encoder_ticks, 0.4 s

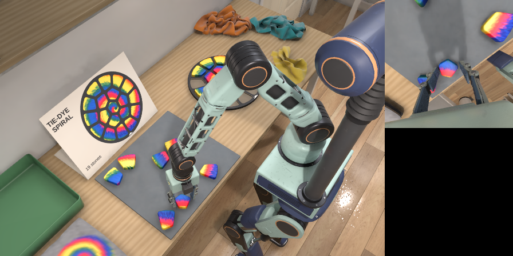R joints -47 35 6 121 -9 24 88, 279 325 39, 0 0 -100, -47 -88 0, 63. Torso joints 375. Base. Camera -95 760 1224, 36 -47 -80, -79 -61 0
1509,2450,2117,3424,1948,2320,3050,63,375,0,0,2048

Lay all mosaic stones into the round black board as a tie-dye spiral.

1509,2450,2117,3424,1948,2320,3050,50,375,0,0,2048
